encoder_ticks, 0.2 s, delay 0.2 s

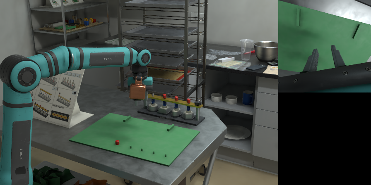R joints -7 5 94 0 80 133, 704 75 139, 1 0 -100, 81 -59 1, 34. Camera -188 -1311 799, 50 79 -35, 84 -55 -3
1972,2102,3122,2046,2961,3562,34

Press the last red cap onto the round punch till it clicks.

2008,1988,3253,2045,2949,3526,34
